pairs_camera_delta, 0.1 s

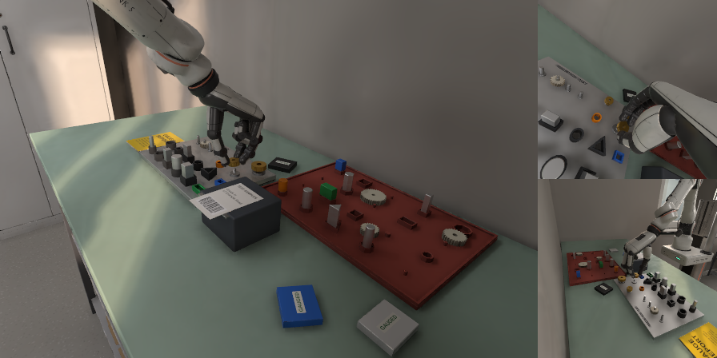R -86 -55 803, -4 89 46, 80 -24 55, 20, tips 22 45 176, 34 86 178, 9 86 178, -14 61 80, -31 59 72. Base. Camera 394, 3 -89 -46

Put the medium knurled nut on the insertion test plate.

position x=-4 y=+3 z=+5 rotation rx=+0.4 ry=+0.0 rz=+0.0 grip=-15 thumb thumb_x=+2 thumb_y=+13 thumb_z=-3 index index_x=-1 index_y=-6 index_z=-2 middle middle_x=+0 middle_y=-5 middle_z=-2 ring ring_x=+0 ring_y=+0 ring_z=+0 little little_x=+1 little_y=-1 little_z=+1 | base forward=+0 left=+0 turn_left=+0.0
